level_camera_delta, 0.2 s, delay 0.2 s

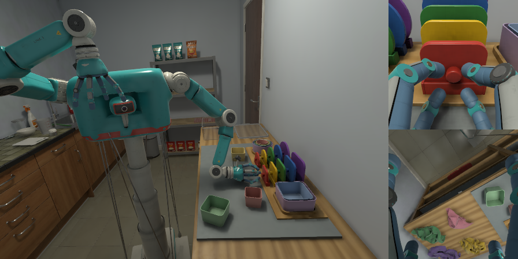R -308 99 607, 0 100 0, 99 0 15, 126, tips 0 -73 123, 72 0 123, 0 72 123, -72 0 123. L 274 577 853, 99 10 -5, 4 -71 -71, 29, tips 0 21 123, 21 0 123, 0 -21 123, -21 0 123. Base. Camera 1485, -3 34 94, 100 9 0

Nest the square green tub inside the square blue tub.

R500500500t500500500 L493451464499497516557t500532500i531500500m500468500r468500500
